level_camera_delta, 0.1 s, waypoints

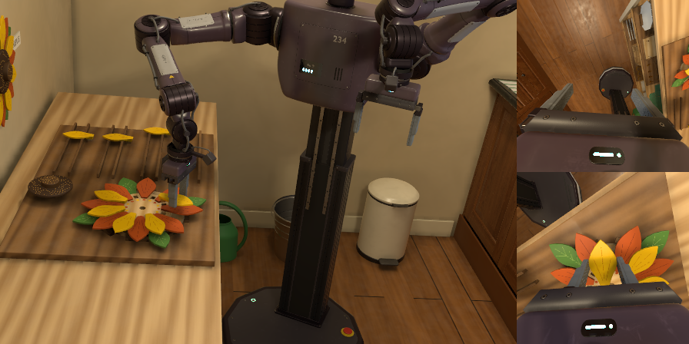R -127 884 1498, 0 100 0, -35 0 -94, 50. L 333 559 1303, 0 100 0, -93 0 37, 110. Base. Camera 980, 5 46 88, 99 -10 0

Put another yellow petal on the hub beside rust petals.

R504522485500497500489 L500500501500500500500 B500500500
